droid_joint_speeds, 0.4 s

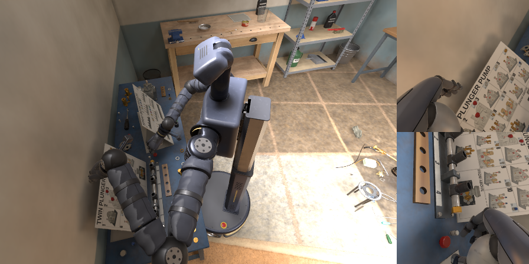R joints 50 29 -90 111 20 -52 12, 440 20 862, 39 -10 -91, 26 97 0, 20, tips 15 22 124, 15 71 125, 6 43 74, -10 40 66, -22 39 60. L joints 104 95 -82 134 81 -78 40, 400 360 1176, 0 0 -100, -100 0 0, 96, tips 15 12 123, 21 -106 124, 4 -106 125, -13 -107 122, -28 -104 102. Torso joints 777. Base. Camera -46 588 1860, 20 -60 -77, -96 -27 -4

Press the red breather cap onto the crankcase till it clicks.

[-0.01, -0.01, 0.00, -0.01, -0.02, 0.00, 0.00, 0.79, 0.000, 0.000, 0.000, 0.000, 0.000, 0.000, 0.000, 0.000, 0.000, 0.000, 0.000, 0.000, 0.000, 0.000, 0.000, 0.00, 0.00, 0.00, 0.00, 0.00, 0.00, 0.00, 0.00, 0.000, 0.000, 0.000, 0.000, 0.000, 0.000, 0.000, 0.000, 0.000, 0.000, 0.000, 0.000, 0.000, 0.000, 0.000, 0.000, 0.000, 0.000, 0.000]
